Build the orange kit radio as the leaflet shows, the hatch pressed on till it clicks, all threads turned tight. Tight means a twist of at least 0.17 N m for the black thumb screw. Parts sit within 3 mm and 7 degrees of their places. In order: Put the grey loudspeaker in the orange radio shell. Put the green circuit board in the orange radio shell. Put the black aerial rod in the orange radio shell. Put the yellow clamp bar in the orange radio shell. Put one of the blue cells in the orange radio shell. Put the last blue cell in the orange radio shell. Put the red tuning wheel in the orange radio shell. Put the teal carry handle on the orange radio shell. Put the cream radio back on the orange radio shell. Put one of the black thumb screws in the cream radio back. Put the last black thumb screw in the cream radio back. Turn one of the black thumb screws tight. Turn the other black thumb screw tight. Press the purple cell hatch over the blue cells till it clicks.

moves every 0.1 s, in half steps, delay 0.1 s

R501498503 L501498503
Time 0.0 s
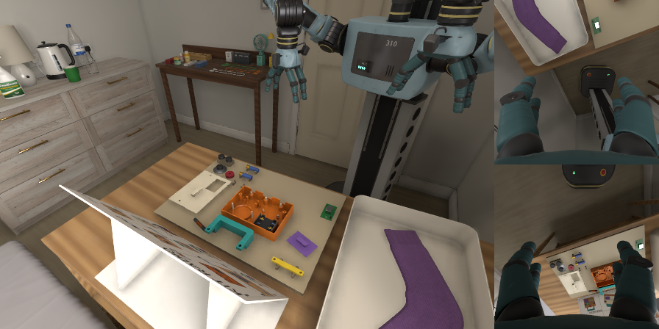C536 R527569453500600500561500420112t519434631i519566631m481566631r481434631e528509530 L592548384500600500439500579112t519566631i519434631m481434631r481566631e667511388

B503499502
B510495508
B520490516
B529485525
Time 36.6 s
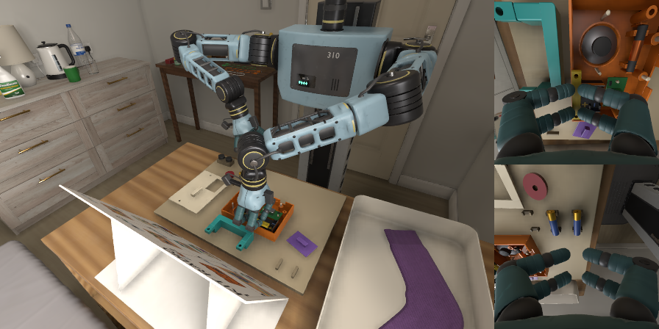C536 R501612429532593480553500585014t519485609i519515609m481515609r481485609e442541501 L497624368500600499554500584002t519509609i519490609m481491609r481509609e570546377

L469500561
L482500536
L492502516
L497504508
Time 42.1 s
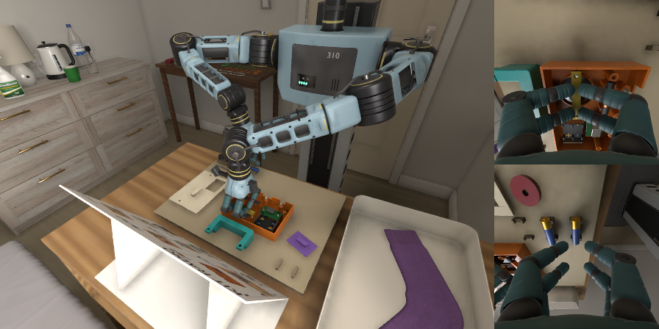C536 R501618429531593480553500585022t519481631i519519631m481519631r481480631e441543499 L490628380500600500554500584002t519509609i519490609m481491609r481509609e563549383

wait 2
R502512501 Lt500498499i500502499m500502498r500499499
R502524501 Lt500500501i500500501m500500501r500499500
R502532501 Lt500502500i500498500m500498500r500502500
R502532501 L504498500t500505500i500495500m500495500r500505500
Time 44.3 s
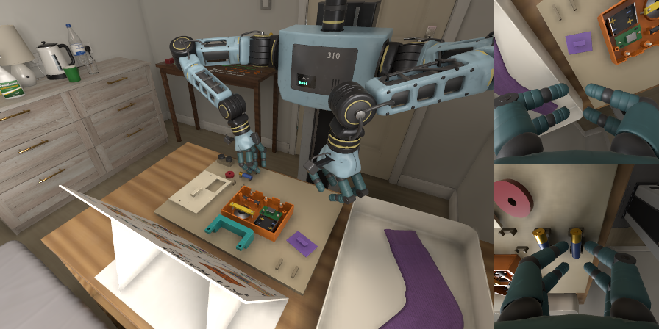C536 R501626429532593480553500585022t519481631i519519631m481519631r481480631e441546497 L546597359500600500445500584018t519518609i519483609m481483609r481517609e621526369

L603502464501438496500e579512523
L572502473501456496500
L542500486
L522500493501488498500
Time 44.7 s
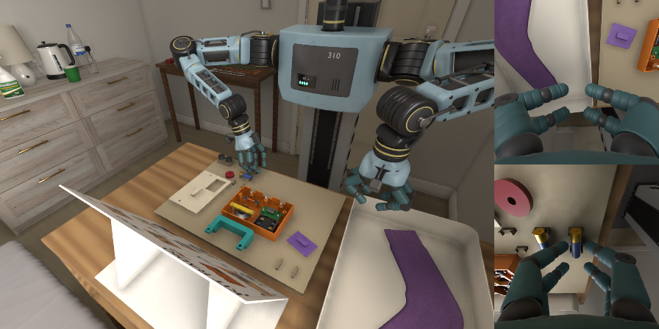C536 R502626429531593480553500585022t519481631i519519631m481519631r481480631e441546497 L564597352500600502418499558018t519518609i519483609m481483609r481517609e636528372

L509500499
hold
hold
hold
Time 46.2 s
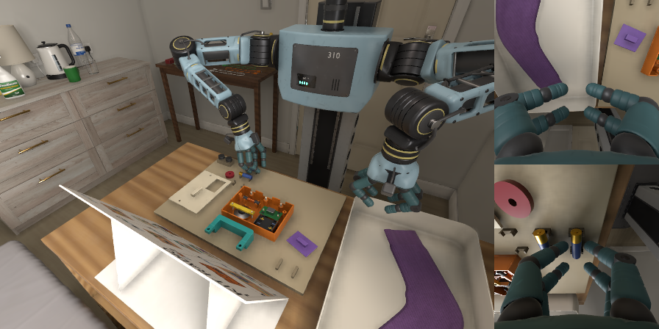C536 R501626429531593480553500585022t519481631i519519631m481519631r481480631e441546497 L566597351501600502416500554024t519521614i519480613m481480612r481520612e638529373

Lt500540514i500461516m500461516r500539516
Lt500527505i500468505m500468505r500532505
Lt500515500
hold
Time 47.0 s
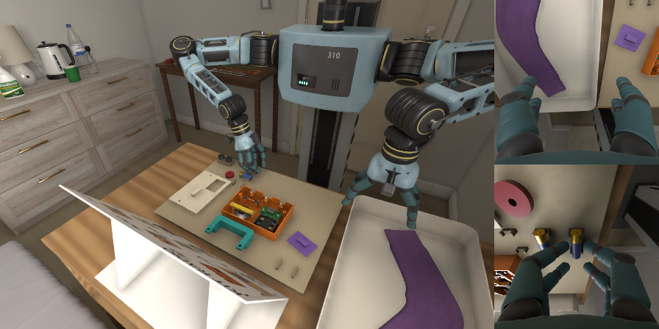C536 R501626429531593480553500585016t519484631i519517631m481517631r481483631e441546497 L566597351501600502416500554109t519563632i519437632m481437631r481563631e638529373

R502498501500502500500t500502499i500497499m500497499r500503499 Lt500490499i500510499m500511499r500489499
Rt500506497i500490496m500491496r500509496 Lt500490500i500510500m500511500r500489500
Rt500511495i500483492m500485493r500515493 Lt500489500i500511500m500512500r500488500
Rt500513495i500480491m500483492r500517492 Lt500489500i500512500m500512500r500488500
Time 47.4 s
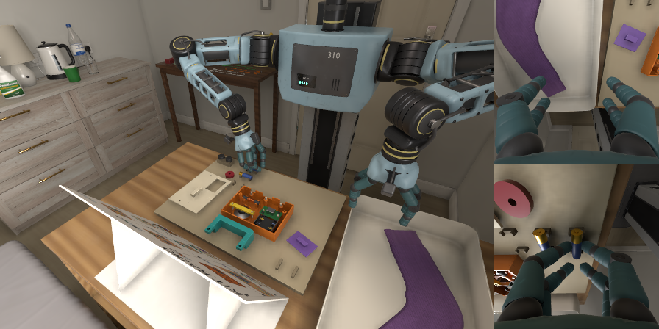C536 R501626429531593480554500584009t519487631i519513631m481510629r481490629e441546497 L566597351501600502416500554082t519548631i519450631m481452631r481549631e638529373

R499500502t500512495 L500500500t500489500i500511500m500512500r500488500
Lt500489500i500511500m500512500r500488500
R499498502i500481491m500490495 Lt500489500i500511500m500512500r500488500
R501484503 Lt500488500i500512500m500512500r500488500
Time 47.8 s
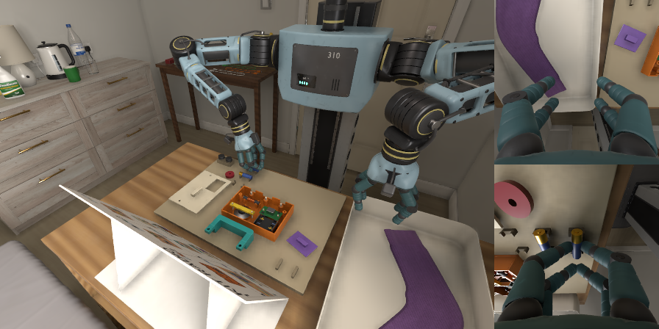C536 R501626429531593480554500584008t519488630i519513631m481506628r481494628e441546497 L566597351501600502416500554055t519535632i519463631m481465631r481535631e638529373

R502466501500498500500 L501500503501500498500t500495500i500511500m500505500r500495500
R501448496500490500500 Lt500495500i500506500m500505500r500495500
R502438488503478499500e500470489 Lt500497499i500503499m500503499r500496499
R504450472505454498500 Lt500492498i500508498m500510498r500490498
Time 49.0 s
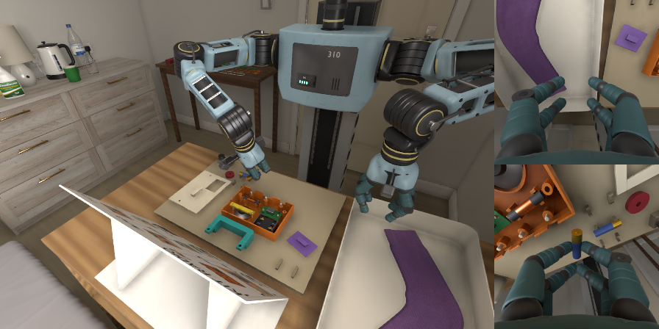C536 R503616407522592532441486580008t519488630i519513631m481506628r481494628e453543458 L566597351502600502416500554032t519524631i519476631m481476631r481524631e637528373

R507498407507352515500
R503498405505352517500
R501498404500352517500
R499498404498352518500
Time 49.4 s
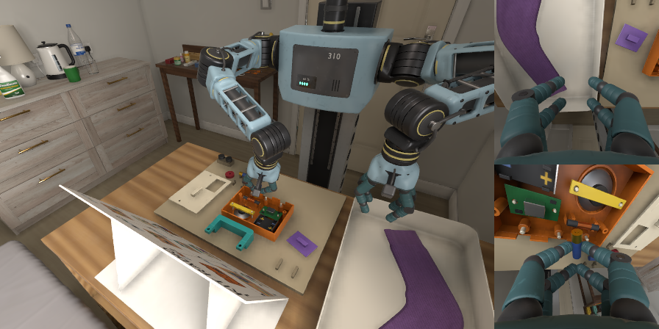C536 R503616392485591540403479513008t519488630i519513631m481506628r481494628e475544437 L567597351502600503416500554032t519524631i519476631m481476631r481524631e637529373

R497498405493352519500
R495498411491364518500
R495498421491380514500
R495498438490410509500
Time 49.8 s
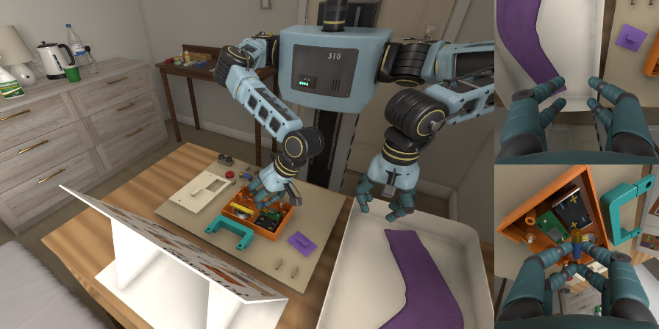C536 R503616377456589514423471443008t519488630i519513631m481506628r481494628e488543431 L567597351502600503416500554032t519524631i519476631m481476631r481524631e637529373

R496500458492436505500
R496506477494464504500
R495514490
R497514497497492501500
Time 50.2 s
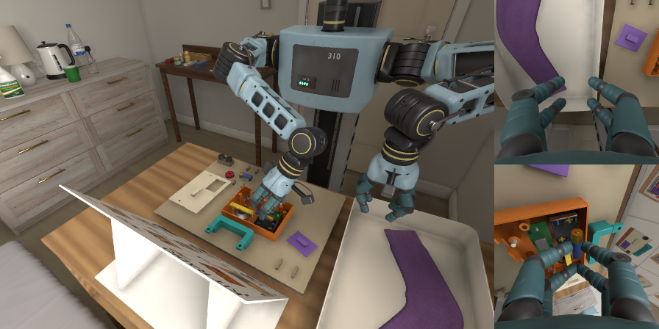C536 R503616370451587495448467421008t519488630i519513631m481506628r481494628e488541431 L567597351502600503416500554032t519524631i519476631m481476631r481524631e637529373

R497512501
R499508504
R499504504
hold
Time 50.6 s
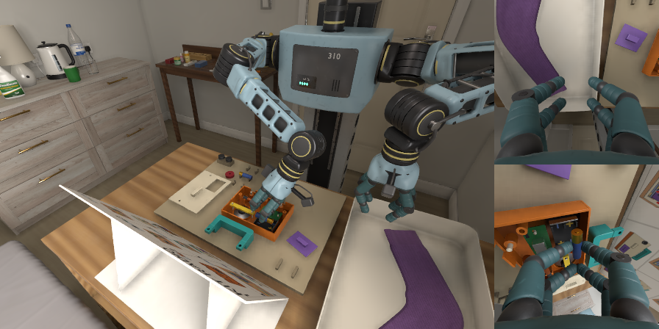C536 R502618369451587493450466420008t519488630i519513631m481506628r481494628e488541431 L567597351502600503416500554032t519524631i519476631m481476631r481524631e637529373

hold
hold
hold
L499498504
R499498504
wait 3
R499504504
R498510506
R498514506
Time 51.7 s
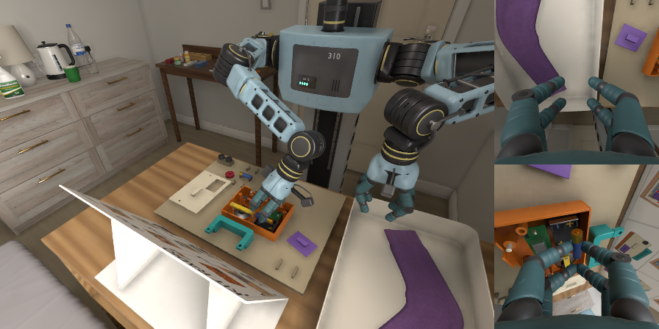C536 R502619369451587493450466421008t519488630i519513631m481506628r481494628e488542431 L566597351502600503416500554032t519524631i519476631m481476631r481524631e637529373

R499516504
R499514502
R499512502
R501508503
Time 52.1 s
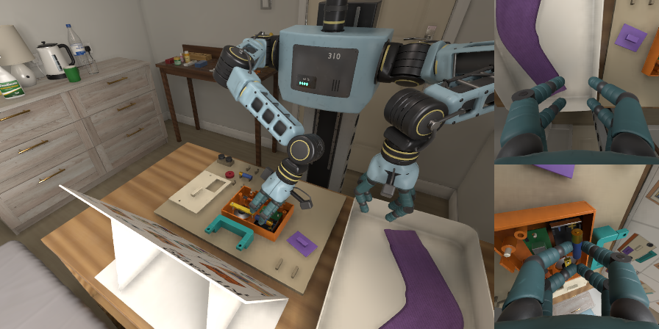C536 R502621370451587493450466421008t519488630i519513631m481506628r481494628e488543431 L566597351502600503416500554032t519524631i519476631m481476631r481524631e637529373

hold
R499502502500498500500
R499500504
hold
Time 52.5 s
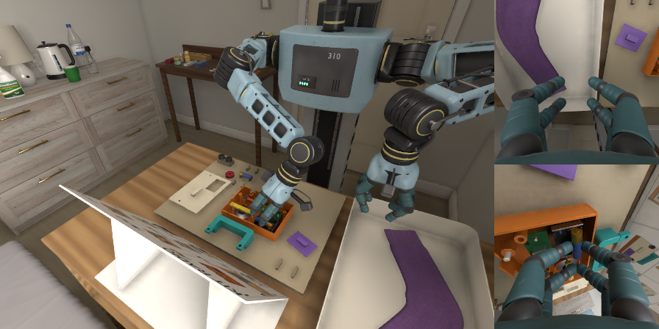C536 R502622370451587493450466420008t519488630i519513631m481506628r481494628e488544431 L566597351502600503416500554032t519524631i519476631m481476631r481524631e637529373

hold
Rt500508497i500485493m500492496r500508496
R499500502498502499500t500503499i500495498m500497499r500503499
Rt500499500i500501500m500501500r500499500
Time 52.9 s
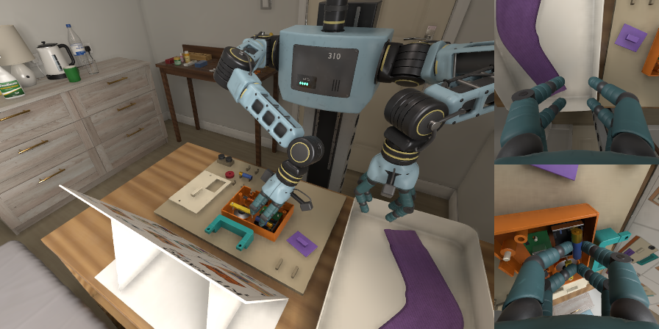C536 R502622370451587493451466420008t519488630i519513631m481506628r481494628e488544431 L566597351502600503416500553032t519524631i519476631m481476631r481524631e637529373

R499498502500500500500t500497500i500503500m500503500r500497500
R499490504t500498500i500502500
R499482504
R499478504m500503501r500497501
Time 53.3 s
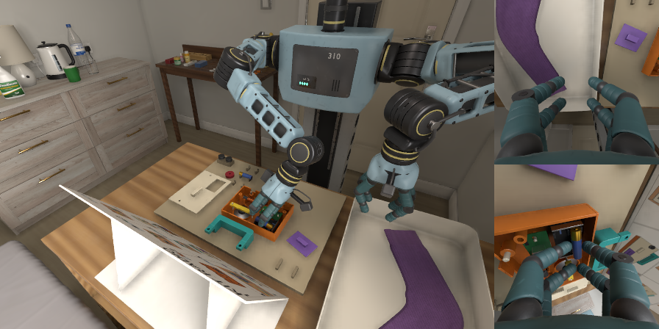C536 R502622370451587493450466420013t519486631i519515631m481508628r481492628e488544431 L566597351502600503416500554032t519524631i519476631m481476631r481524631e637529373

R499478502t500499500m500505502r500495502
R499482502m500506502r500494502
Rt500499500m500505502r500495502
hold
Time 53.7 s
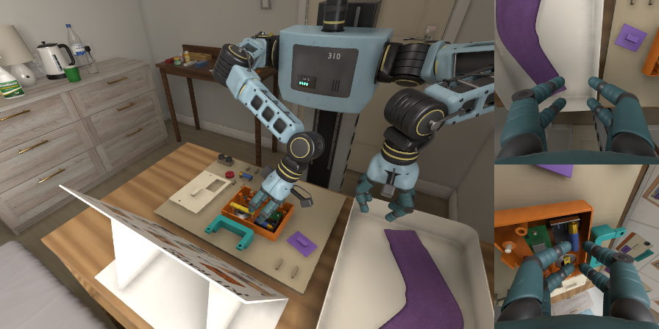C536 R502619370451587493450466420015t519485631i519516631m481512629r481488629e488542431 L566597351502600503416500554032t519524631i519476631m481476631r481524631e637529373

Rt500499500m500502501r500498501
Rr500498501
hold
R499500502501500498500t500504500i500495500m500496500r500504500
R500498500512500492500r500505500
R499498497525502484500i500495500r500505500
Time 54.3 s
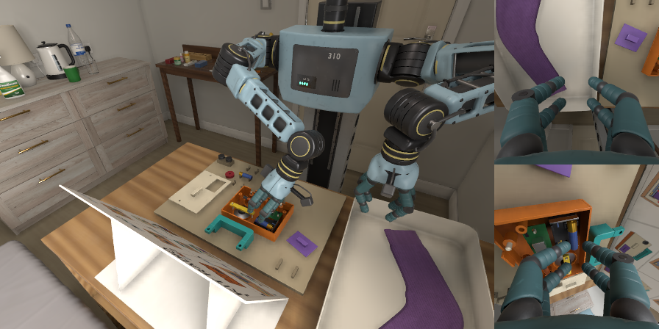C536 R502619370451587493450466420014t519485631i519515631m481515631r481485631e487541431 L566597351502600503416500554032t519524631i519476631m481476631r481524631e637529373

R498496495536500477500t500504500i500495500m500496500r500505500
R498496493539500474500t500504500i500495500r500505500
R498498495534500476500t500504500i500495500m500496500r500505500
R499500497528500481500t500504500i500495500m500496500r500505500
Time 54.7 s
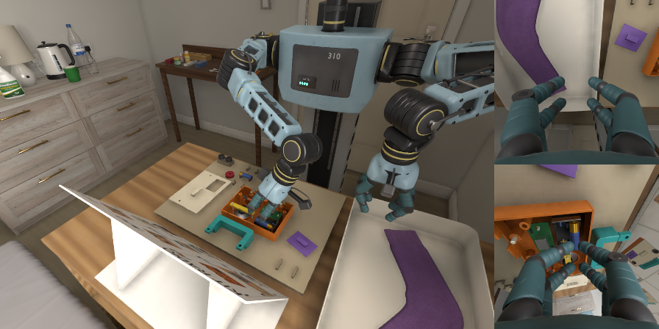C536 R502618369460591508447484416003t519490631i519509631m481510631r481491631e491545430 L566597351502600503416500554032t519524631i519476631m481476631r481524631e637529373

R499504502518500487500t500504500
R501510503t500504500m500496500
R500514504t500502499i500495498m500497499r500504498
R499516504t500503498i500492497m500494498r500507497
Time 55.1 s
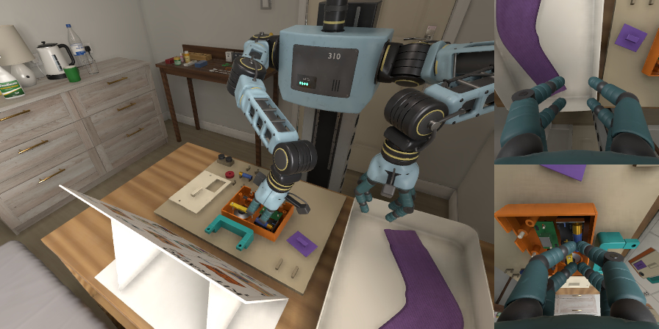C536 R502619368468593520447500415000t519493631i519507632m481508631r481494632e496550429 L566597351502600503416500554032t519524631i519476631m481476631r481524631e637529373

R499518504t500503498
R499520504
R500522504t500505499i500491496m500493497r500508497
R500522504t500506498i500489495m500491496r500510496
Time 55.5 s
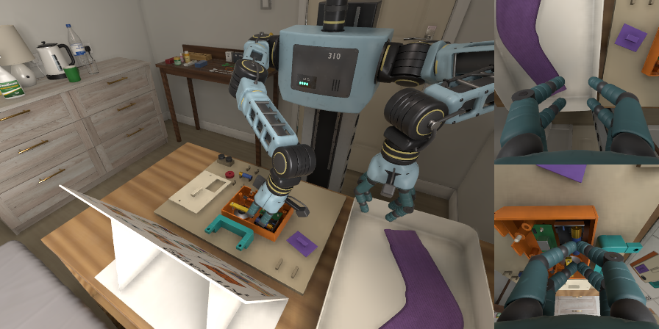C536 R502621368468593520447500416000t519493631i519506632m481507631r481495631e497551429 L566597351502600503416500554032t519524631i519476631m481476631r481524631e637529373

R500522504
R500518504
R500508504i500489496
R500498504
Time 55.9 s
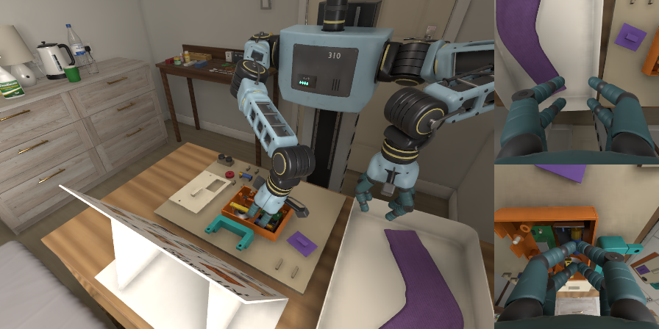C536 R502622368469593519446499416000t518493631i519506631m481507631r481495631e498552429 L567597351502600502416500554032t519524631i519476631m481476631r481524631e637529373

R500486504
R500476504
R500476504
R500482506
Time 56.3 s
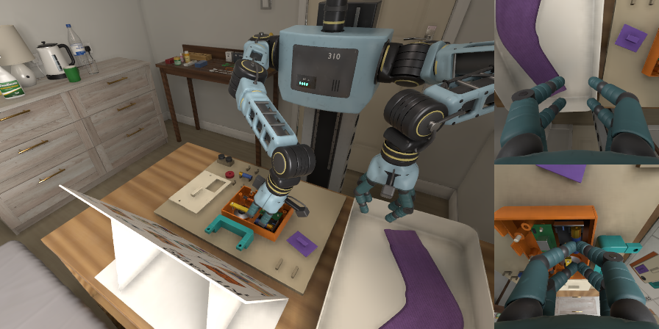C536 R502621368469593520447500415000t518494631i519504631m481507631r481495631e497551429 L566597351502600503416500554032t519524631i519476631m481476631r481524631e637529373

Rt500506498i500489495m500490496r500511495
Rt500507497i500488494m500488495r500512494
Rt500508496i500486493m500487494r500513493
Rt500509496r500514493
R500498504r500513493
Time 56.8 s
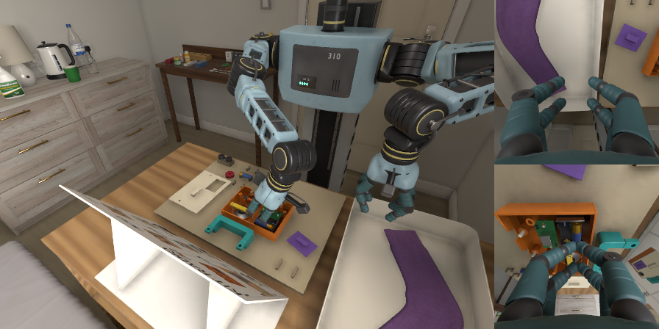C536 R502619368469593520447500415000t518494631i519505632m481507631r481496631e496549429 L566597351502600503416500553032t519524631i519476631m481476631r481524631e637529373

R500492504t500503498i500493495m500493496r500507496
R500486506t500493500i500506499m500504499r500494499
R496486518t500487500i500514500m500512500r500485500
R491490535t500488500i500514500m500512500r500485500
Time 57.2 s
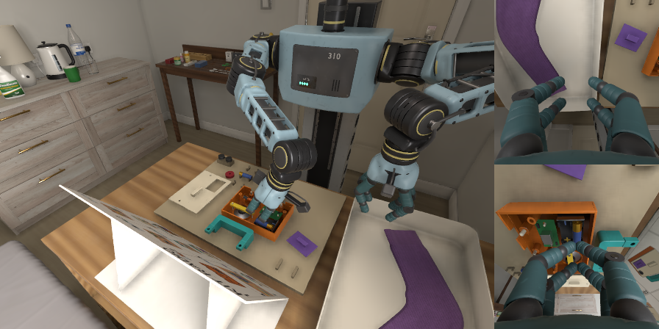C536 R502617369468593520447500415000t518490631i519507631m481509630r481493631e496549429 L566597351502600503416500554032t519524631i519476631m481476631r481524631e637529373

R484494567
R477496598t500497500r500495500e399458537
R471498630
R467498652t500501500r500501500 L499498504
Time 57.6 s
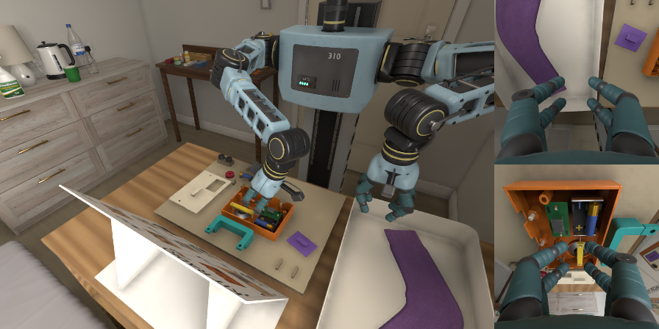C536 R500617378468593519447499415023t518480631i519519631m481519631r481480631e485544432 L566597351502600503416500554032t519524631i519476631m481476631r481524631e637529373

R464498666503502499500r500501500
R463498670i500499500
R465498664
R468500650m500499500
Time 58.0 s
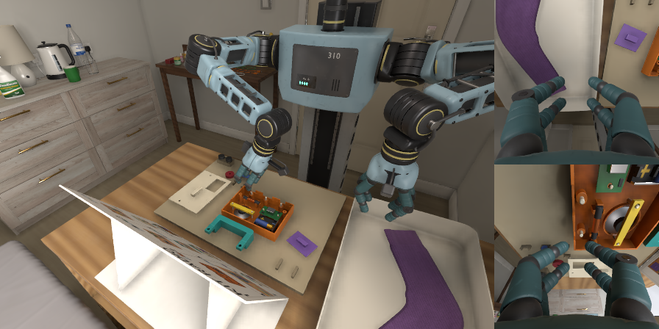C536 R494617403468593519447499415022t518481631i519519631m481520631r481481631e466537444 L566597351502600503416500554032t519524631i519476631m481476631r481524631e637529373

R474504623
R481506591
R489508558
R495508530
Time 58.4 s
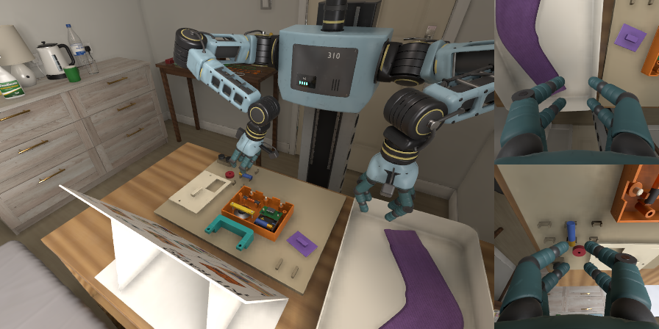C536 R490617422468593519447499415021t518481631i519519631m481519631r481481631e455534456 L566597351502600503416500554032t519524631i519476631m481476631r481524631e637529373

R497506514
R500506506
hold
R499502502
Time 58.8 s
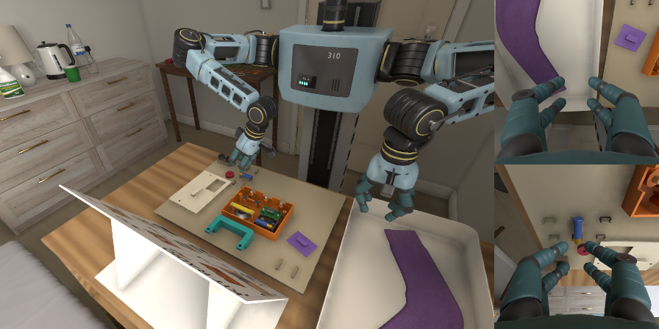C536 R489618424468593520446500416021t518481631i519519631m481519631r481481631e454535458 L566597351502600503416500554032t519524631i519476631m481476631r481524631e637529373

hold
hold
hold
R499512502
R498524499
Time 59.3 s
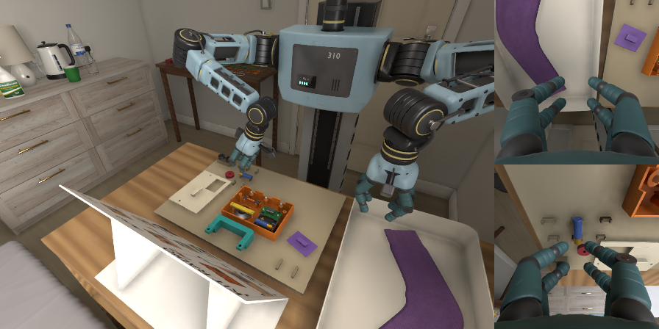C536 R489618424468593520446500416021t518481631i519519631m481519631r481481631e454535458 L566597351502600503416500554032t519524631i519476631m481476631r481524631e637528373

R498532499
R497534501
R497530501
R497524501
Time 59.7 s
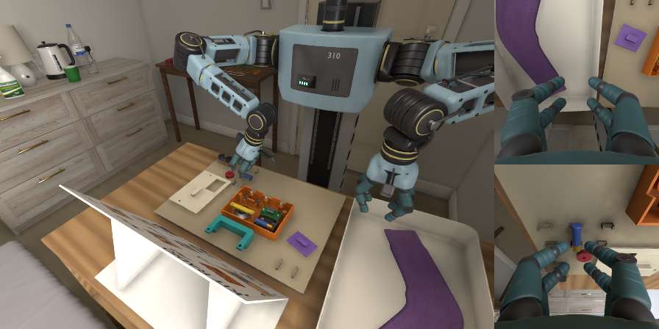C536 R489623424468593520446500416021t518481631i519519631m481519631r481481631e454537457 L566597351502600503416500554032t519524631i519476631m481476631r481524631e637529373

R499516502
hold
hold
hold
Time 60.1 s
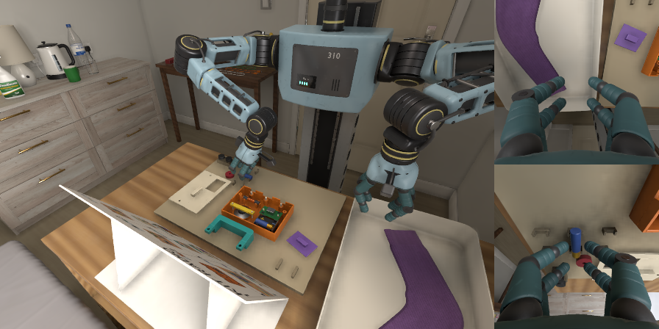C536 R489626424468593520446500416021t518481631i519519631m481519631r481481631e454539456 L566597351502600503416500554032t519524631i519476631m481476631r481524631e637528373

hold
Rt500504500i500496500m500496500r500505500
R499500502500498500500
R501500503500500500500t500504500i500496500m500496500
Rt500504500i500496500m500496500r500504500
Rt501500500i500499500m500499500r500501500
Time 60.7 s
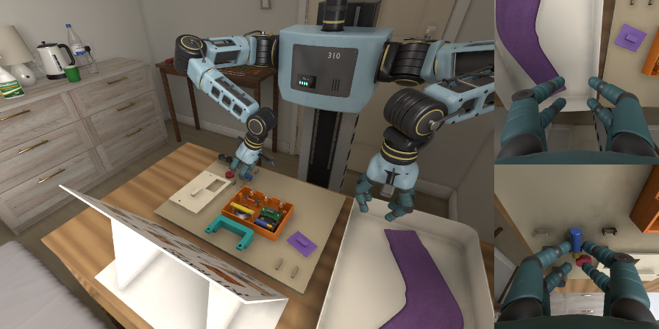C536 R489626424468593520447500415014t518485631i519515631m481515631r481485631e454539456 L566597351502600503416500554032t519524631i519476631m481476631r481524631e637529373

Rt500503499i500495498m500495498r500506498
Rt500507497i500488495m500489495r500512495
Rt500512495i500482492m500483492r500517492
hold
